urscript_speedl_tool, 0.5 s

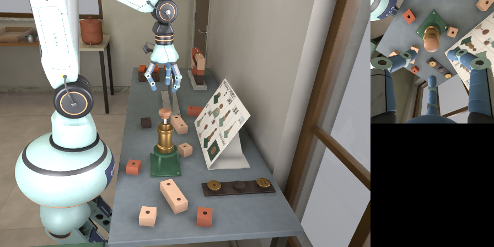R -56 376 955, 3 100 0, 93 -2 36, 63, tips 0 -40 147, 34 20 147, -34 20 147. Base. Camera 728, 2 48 87, 100 -4 0

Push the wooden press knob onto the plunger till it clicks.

halt
